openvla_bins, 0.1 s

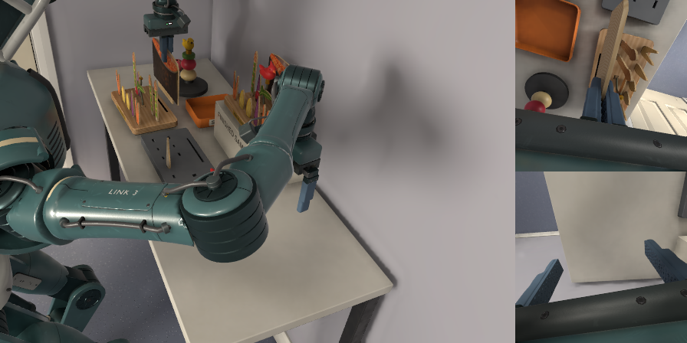R 48 27 855, -10 78 62, -56 -56 61, 110. L -260 -327 1304, -10 78 61, -87 23 -44, 3. Base. Camera 783, 10 -78 -62

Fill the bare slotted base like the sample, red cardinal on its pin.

128 128 128 128 128 128 255 121 128 141 128 128 128 0 128 128 128
